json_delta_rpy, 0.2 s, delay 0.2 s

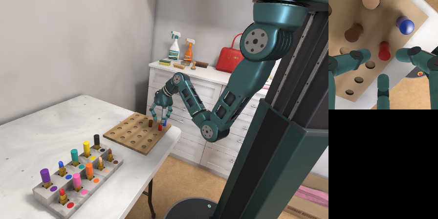R 294 -299 79, 0 1 -100, -89 45 0, 42, tips 0 -29 152, 25 15 152, -25 15 152. Base. Camera 422 490 551, -15 -88 -46, -99 11 12

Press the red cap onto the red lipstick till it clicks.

{}
